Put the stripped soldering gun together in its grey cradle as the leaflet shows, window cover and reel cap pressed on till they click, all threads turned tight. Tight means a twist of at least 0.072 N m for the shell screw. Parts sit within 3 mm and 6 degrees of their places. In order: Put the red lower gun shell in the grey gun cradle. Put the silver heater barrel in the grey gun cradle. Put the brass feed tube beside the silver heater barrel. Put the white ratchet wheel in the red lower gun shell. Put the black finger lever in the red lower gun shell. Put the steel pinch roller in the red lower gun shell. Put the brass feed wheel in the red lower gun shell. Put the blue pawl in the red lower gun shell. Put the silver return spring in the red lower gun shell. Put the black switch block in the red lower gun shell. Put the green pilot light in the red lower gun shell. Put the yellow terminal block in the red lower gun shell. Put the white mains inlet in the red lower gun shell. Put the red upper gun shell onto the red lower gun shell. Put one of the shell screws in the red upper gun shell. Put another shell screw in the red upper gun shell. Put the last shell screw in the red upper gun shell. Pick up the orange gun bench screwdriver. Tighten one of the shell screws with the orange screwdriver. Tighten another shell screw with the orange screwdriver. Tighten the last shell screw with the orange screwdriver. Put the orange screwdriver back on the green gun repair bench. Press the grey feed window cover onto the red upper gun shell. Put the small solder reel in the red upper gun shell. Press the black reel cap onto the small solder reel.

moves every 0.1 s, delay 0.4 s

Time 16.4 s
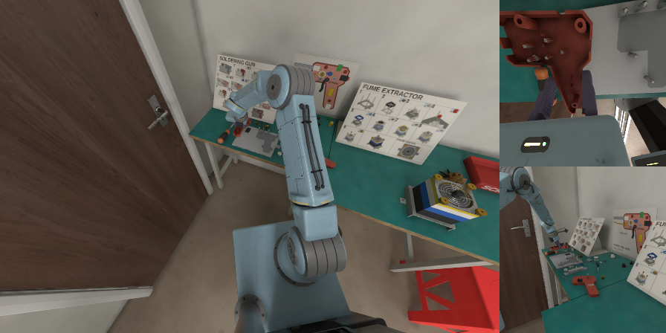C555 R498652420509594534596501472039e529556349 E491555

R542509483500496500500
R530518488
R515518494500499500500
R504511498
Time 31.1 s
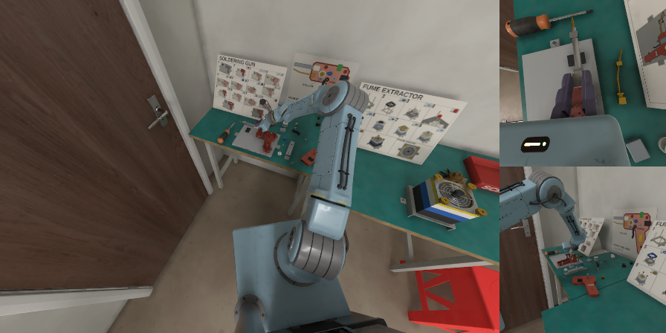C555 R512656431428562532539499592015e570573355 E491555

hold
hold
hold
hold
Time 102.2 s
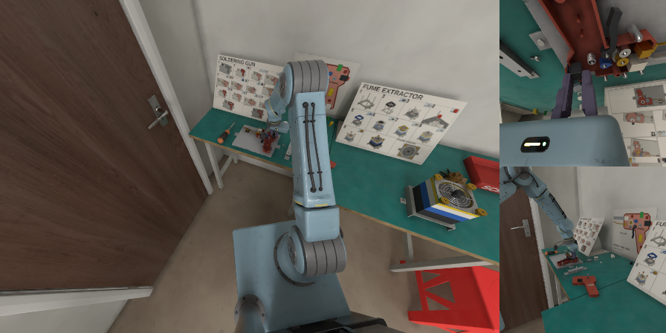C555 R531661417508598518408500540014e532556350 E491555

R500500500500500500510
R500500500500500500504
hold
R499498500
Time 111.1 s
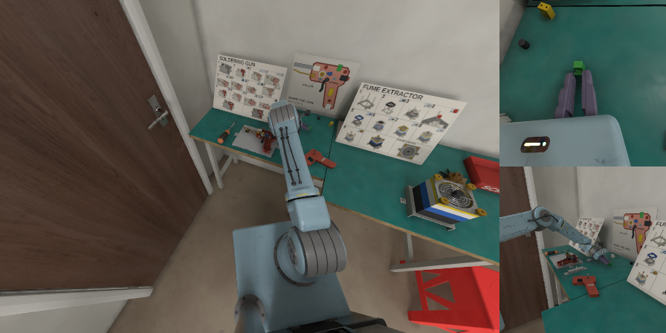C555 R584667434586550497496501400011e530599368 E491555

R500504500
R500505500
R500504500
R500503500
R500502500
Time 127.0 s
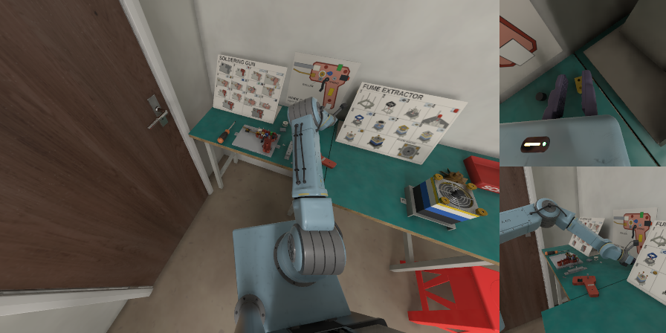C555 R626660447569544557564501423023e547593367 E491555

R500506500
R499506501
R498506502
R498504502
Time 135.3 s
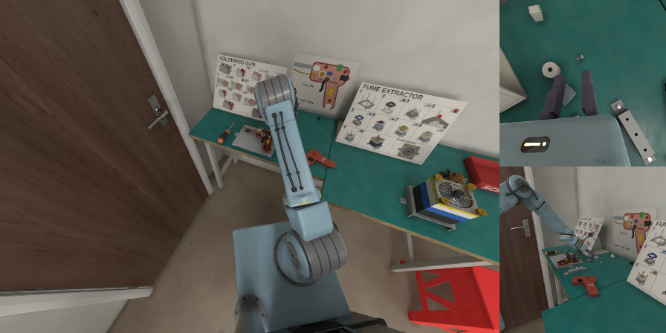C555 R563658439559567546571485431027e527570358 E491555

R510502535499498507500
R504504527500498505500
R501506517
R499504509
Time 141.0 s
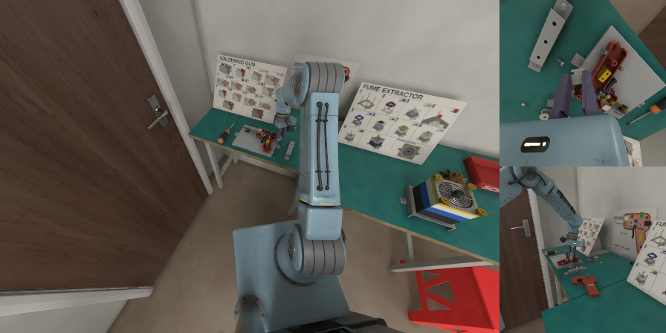C555 R535653400494595469406484469017e541557351 E491555

R477507492483527494500
R481512494485522495500
R488512497491513497500
R495511499
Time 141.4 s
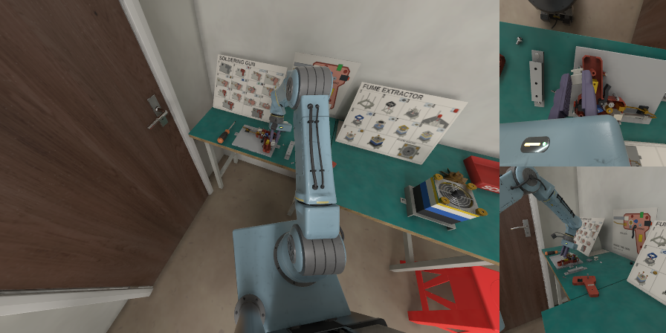C555 R525653395483586451402491518017e537562354 E491555

R500507500
hold
hold
hold
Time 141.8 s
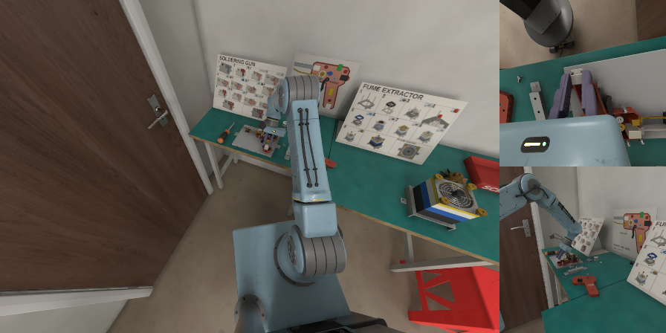C555 R519658393476579444408500540017e534569358 E491555

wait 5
R500501500
R501501501499499500500
R501502501498499500500
R501502500
R500502500
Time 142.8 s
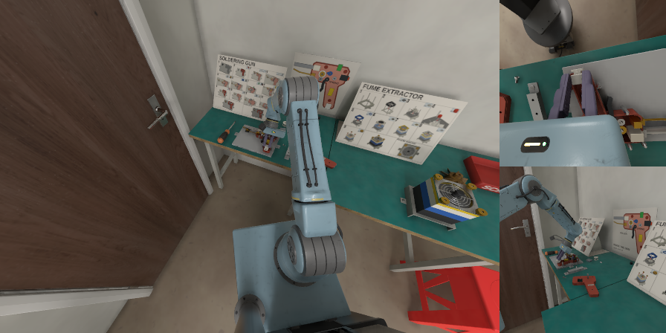C555 R519659393476579444408499539017e534569358 E491555

R500502500
R500504500
R500505500
R500505500
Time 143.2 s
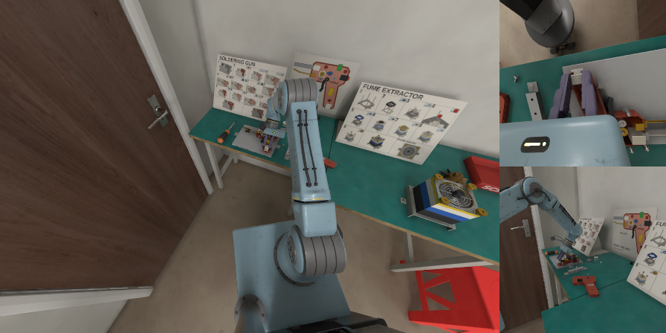C555 R519660393476578443408500539017e534571359 E491555

R500505500
R500505500
hold
hold
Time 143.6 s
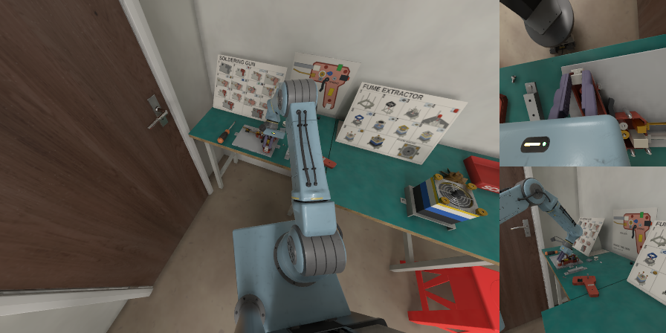C555 R519662393476578443408500539017e534572359 E491555

hold
R500500500500500500510
R500500500500500500505
hold
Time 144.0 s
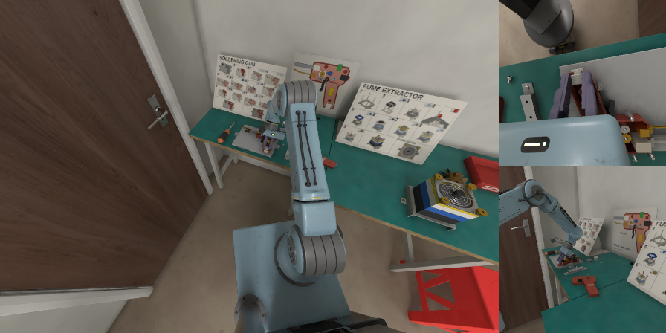C555 R519663394476578443408500539017e534573360 E491555

hold
R500499500
R499497500
R499494500
R499490500
R503486499501498501500
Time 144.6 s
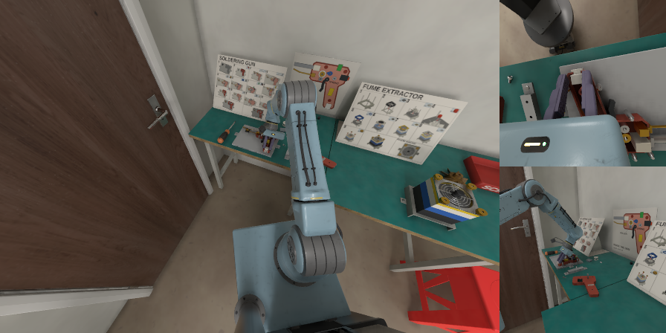C555 R519663394476578443408500539022e534573360 E491555

R509481498503496502500
R522482494508490503527
R539491490514482506500
R551498486518477508500
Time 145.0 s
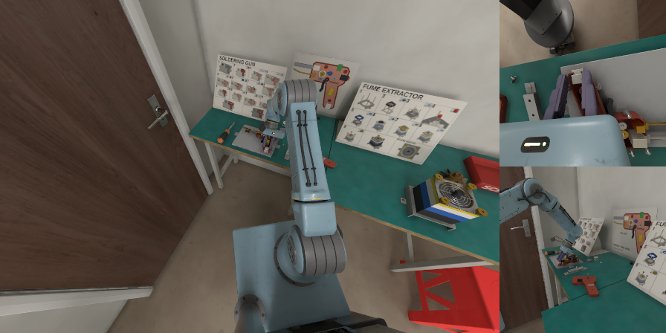C555 R519659393476578443408500538022e534570358 E491555

R556500485519474508500
R554501485519473506500
R554503486518473505500
R556503486518472504500
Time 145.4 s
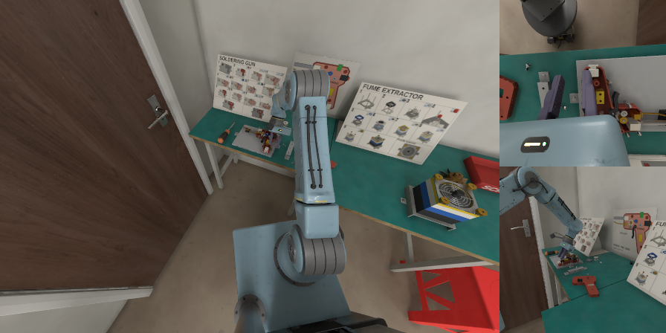C555 R532654390481585451402489518041e543558351 E491555

R555504486517472502500
R554505485517472500500
R554506486516471499500
R549508487514473498500
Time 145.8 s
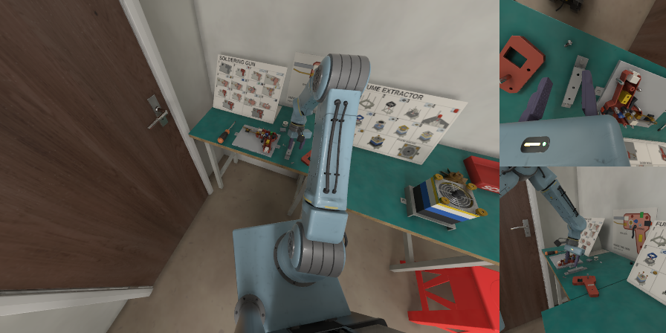C555 R556655384489595470405481474049e557548342 E491555

R540513490512479498500
R526514493508486498500
R512512497
R502508499
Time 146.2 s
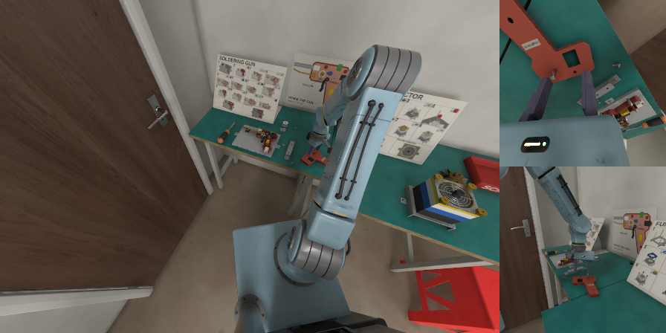C555 R579658377498600491426492433049e571543332 E491555

R500504500500500500500
hold
hold
hold
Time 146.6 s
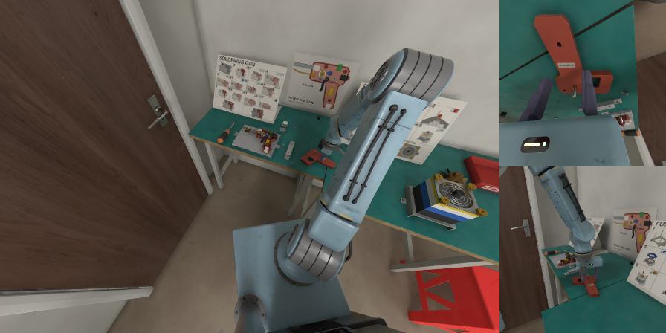C555 R589663375501600501439501421049e577545331 E491555

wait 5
R500507500
R501513499
R501514499
R501511500
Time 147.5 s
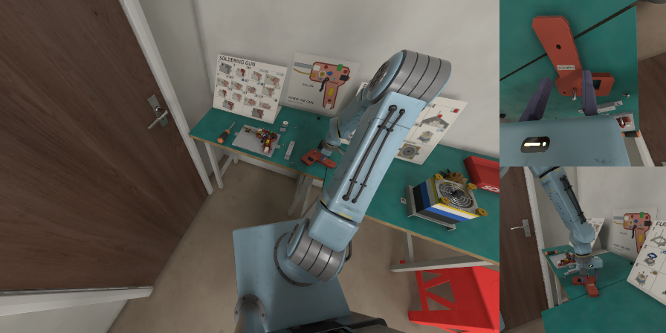C555 R589664375501600501439501421049e577545331 E491555

R500507501
R501504502
R501502502
R501501501
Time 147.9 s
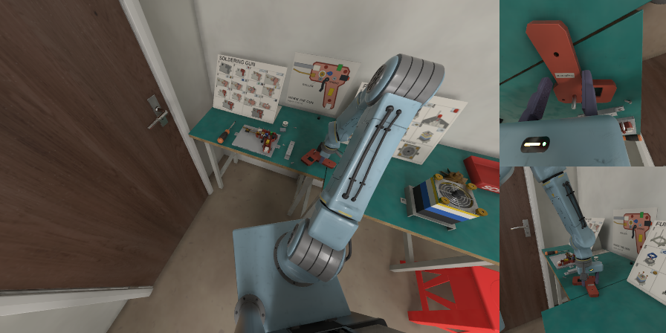C555 R589669375501600501439501421049e578549334 E491555

hold
R500500500500500500460
R500500500500500500460
R500500500500500500460
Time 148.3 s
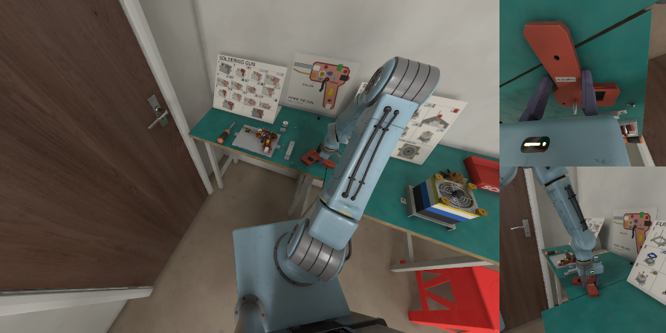C555 R589670375500600500439501421049e579550335 E491555

R500500500500500500460
hold
hold
hold
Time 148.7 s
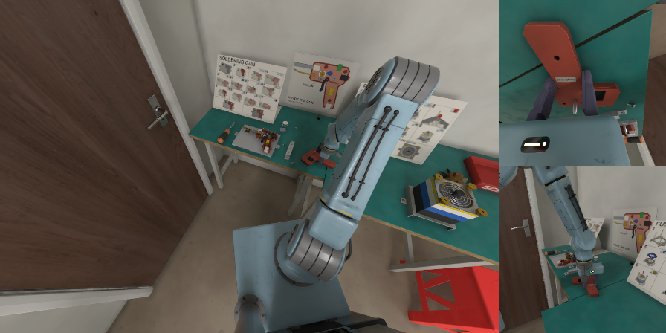C555 R589670375500600501439501421040e579550335 E491555

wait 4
R496485502500502500500
R489472505500505500500
R472474513500513500500
R455485522500520500500
R446491526500524500500
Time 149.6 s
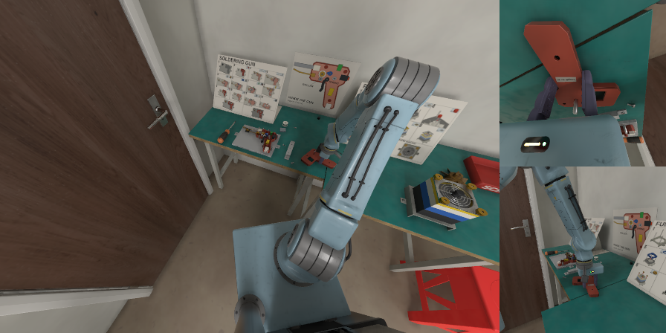C555 R589668375500600500438501421039e578548334 E491555

R445491526500525500500
R446492525500524500500
R444493526500524500500
R444495526500525500500
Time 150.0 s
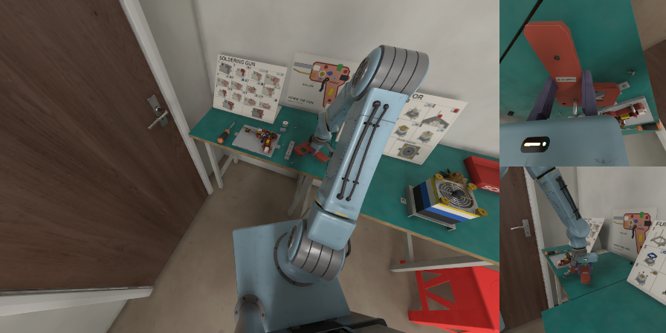C555 R572660384500600501420501441039e563544336 E491555

R444495527500525500500
R445496527500525500500
R446498525500524500500
R452503522500522500500
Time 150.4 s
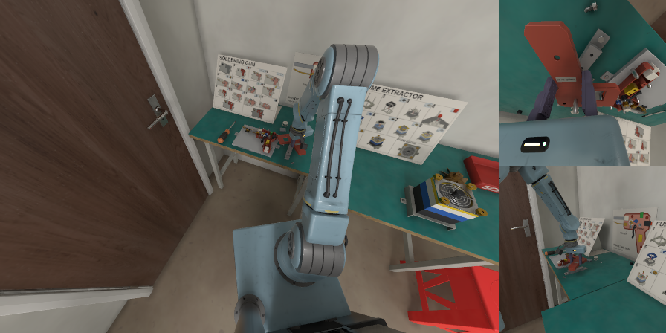C555 R548656395500600501403500474039e544545341 E491555

R462507518500518500500
R478510511501510500500
R492510504501503500500
R501507500
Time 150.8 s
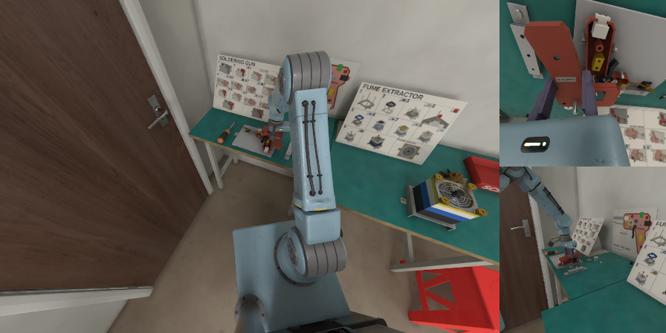C555 R525656405500600501400500509039e527551345 E491555

hold
hold
hold
hold
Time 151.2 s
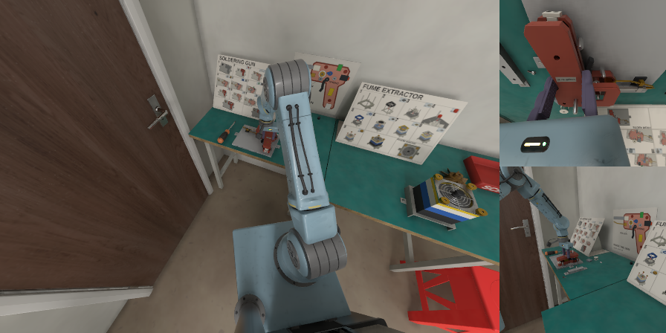C555 R519660408500600501402500519039e522555347 E491555

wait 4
R500501500
R500502500
R500502500
R500502500
R500503500
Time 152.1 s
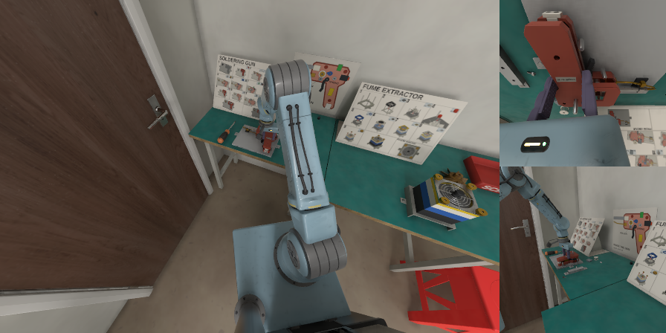C555 R520660408500600501402500518039e522556348 E491555

R500505500
R500505500
R500505500
R500503500
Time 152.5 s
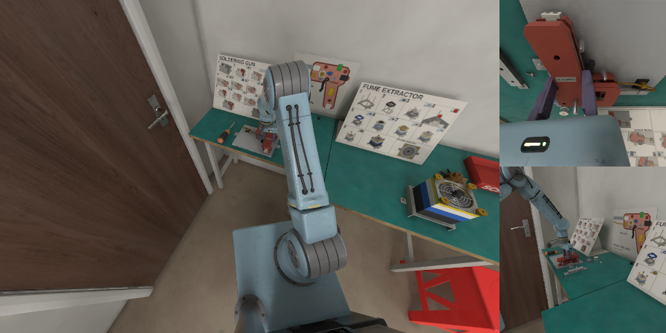C555 R520661408500600501402500518039e522556348 E491555

hold
hold
R500501500500500500510
R500501500500500500504
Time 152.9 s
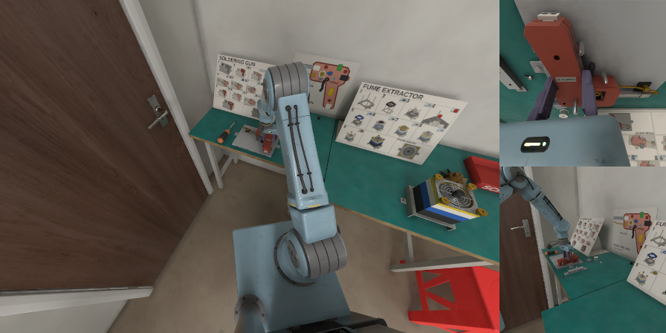C555 R520663408500600501402500519039e522557349 E491555

hold
hold
R500499500
R499497500
R499493500
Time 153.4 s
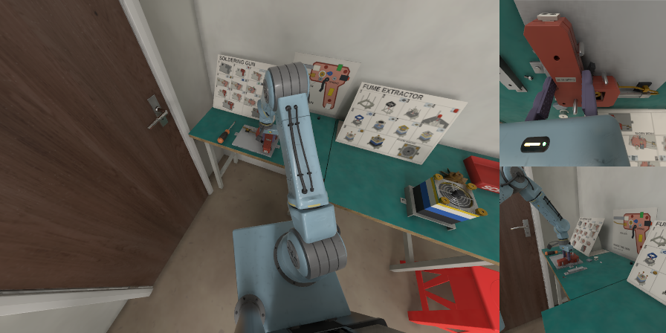C555 R520663408500600501402500519043e522557349 E491555

R499488500
R501483501500503500500
R504480501500508500500
R509484501500517500474
R514492500500526501500
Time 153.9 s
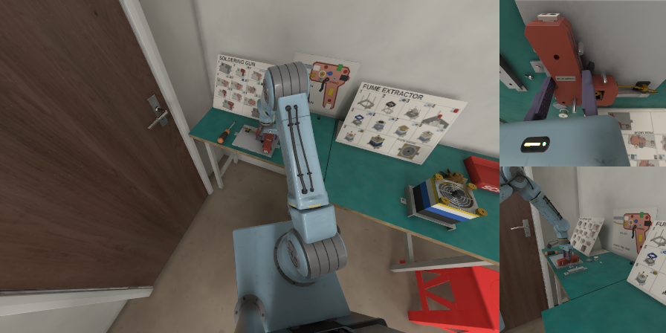C555 R519661408500600501402500519043e522556348 E491555

R517499500500532501500
R518501501500534501500
R518502501500534501500
R518503500500534501500
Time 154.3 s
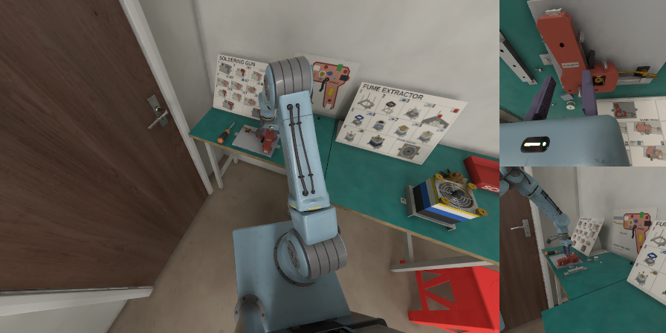C555 R522654409500600501407499537036e522553345 E491555

R518504500500534501500
R518504501500533501500
R518504501499534501500
R518505500499534501500
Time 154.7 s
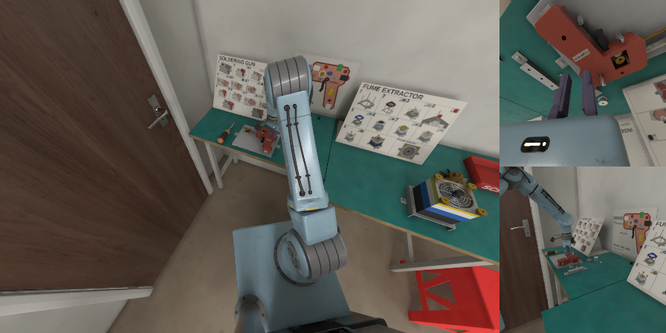C555 R530654409498600502437498578017e521554346 E491555

R518507500500534500500
R518507500500534501500
R516509501499531501500
R515514501499526501500
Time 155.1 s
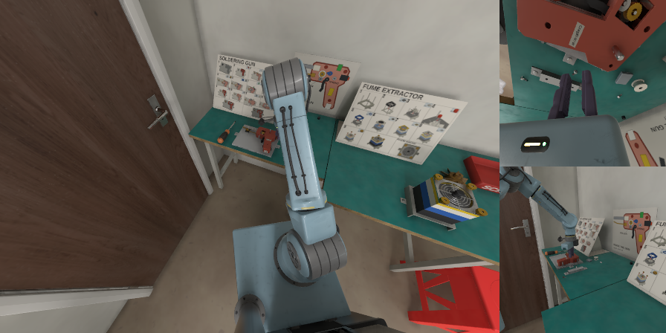C555 R538656409497600502484498599017e520556348 E491555

R510516500500518500500
R505512499500508500500
R501507500
hold
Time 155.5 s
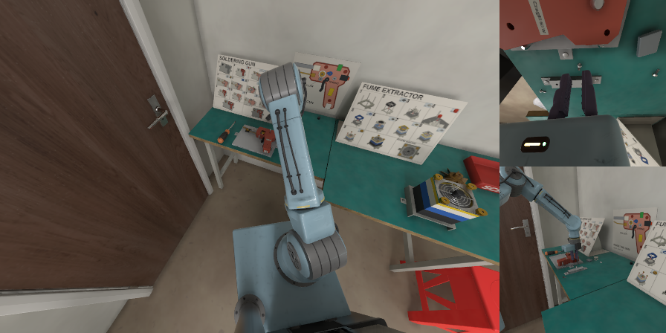C555 R545660409497600502532499595017e520561351 E491555

R500501500
hold
hold
hold
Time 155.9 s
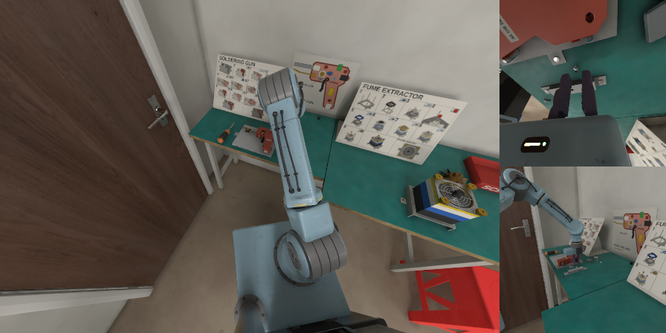C555 R547664409497600502543499590017e520563352 E491555

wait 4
R499502500
R499504499
R499505498
R499505498
R499505498
R499506498
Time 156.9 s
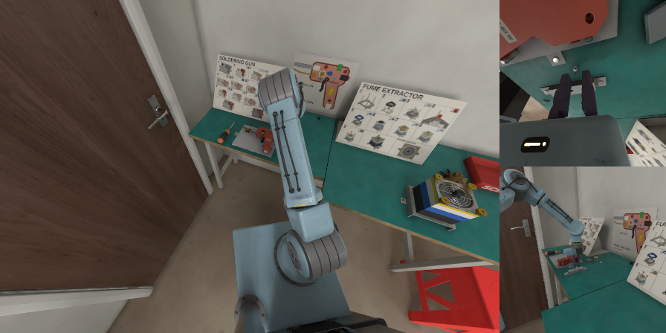C555 R547665409497600502543499590017e520564353 E491555

R500506498
R500505499
R500505500
R499505499
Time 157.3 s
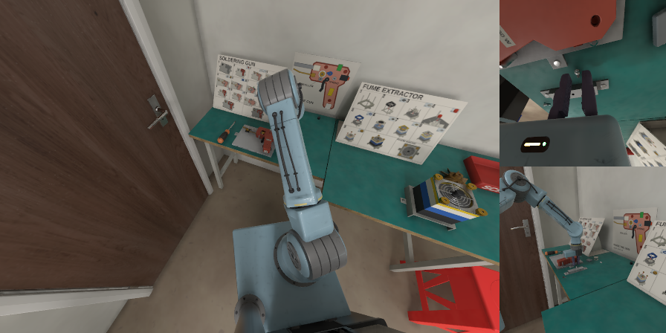C555 R546667408497600502542499591017e519564353 E491555

R499505498
R499503498
hold
hold
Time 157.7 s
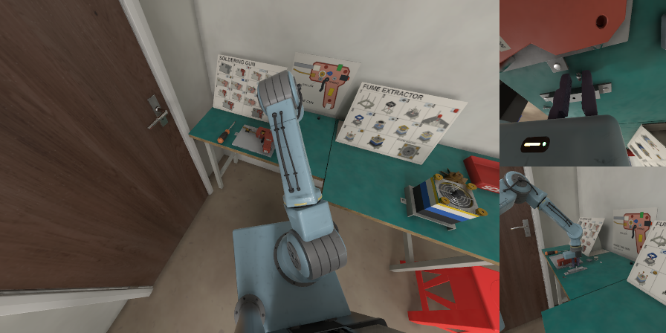C555 R546670408497600502543499590017e519566354 E491555

hold
hold
hold
R500500500500500500494
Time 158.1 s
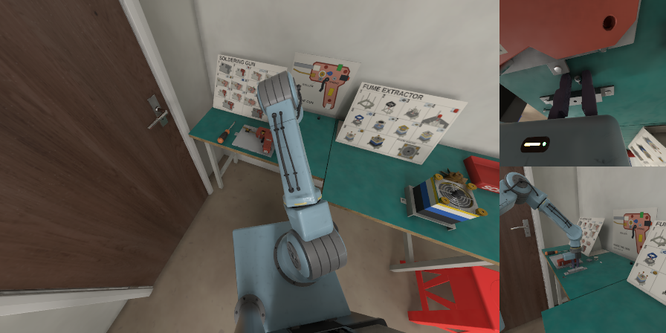C555 R546671407497600502543499591017e519566354 E491555

hold
hold
hold
R500500500500500500489
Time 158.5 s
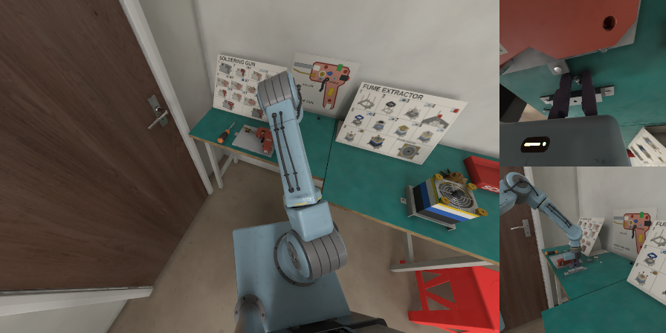C555 R546671407497600502543499591017e519566354 E491555

hold
hold
hold
hold
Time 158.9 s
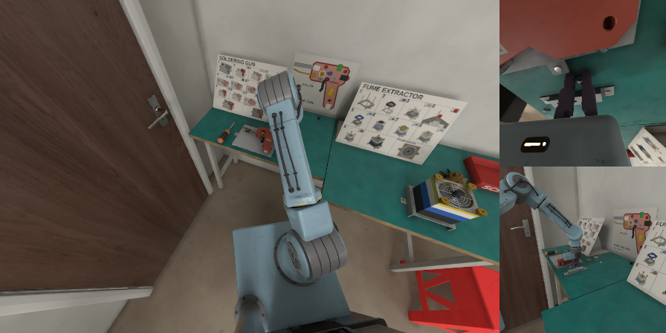C555 R546671407497600502543499591009e519566354 E491555

hold
R500490498
R499481496501500502500
R496480496504500509500
R494484500507499517500
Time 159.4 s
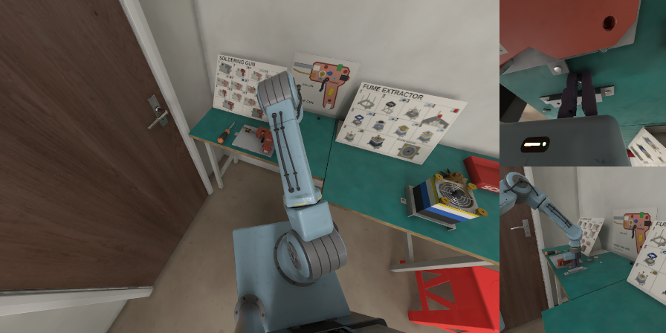C555 R546671407497600502543499591008e519566354 E491555

R491485507510499524500e547483496
R488484513512499530500e555490498
R488485516513499532500
R489485516514499533500
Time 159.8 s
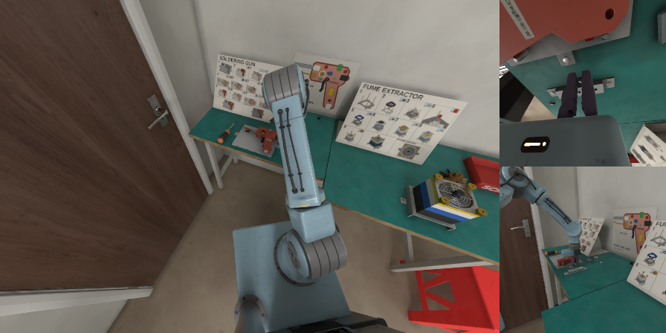C555 R544663406484598508542499591008e526558350 E491555

R489486516514500533500
R490488516514500533500
R491490516515499533500
R491493515515499532500
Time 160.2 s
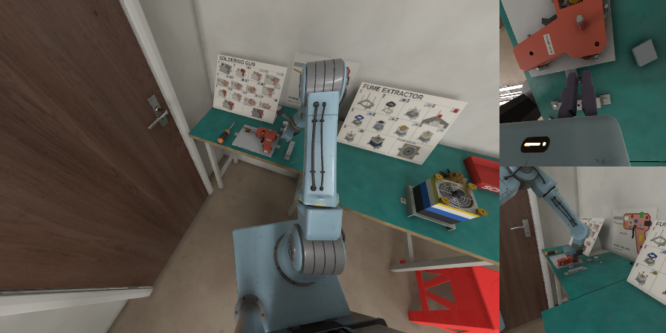C555 R539657412444579524540501591008e550556350 E491555

R494499513513500528500
R496506510510500522500
R498509506506500513500
R499509502502500505500
